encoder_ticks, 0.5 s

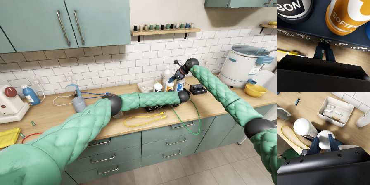R joints 59 30 -48 75 -102 74 -39, 989 -165 240, 25 55 -80, 93 -36 4, 32. L joints 68 0 -91 63 -144 82 99, 917 -177 43, 50 26 -83, 46 -89 0, 13. Torso joints 892. Base. Head 6 38. Camera 144 2 755, 79 8 -61, 10 -99 0
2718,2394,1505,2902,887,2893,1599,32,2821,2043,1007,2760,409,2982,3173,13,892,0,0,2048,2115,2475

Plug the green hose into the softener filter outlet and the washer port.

2719,2402,1506,2921,889,2898,1613,32,2823,2048,1007,2778,406,2993,3182,32,892,0,0,2049,2114,2475
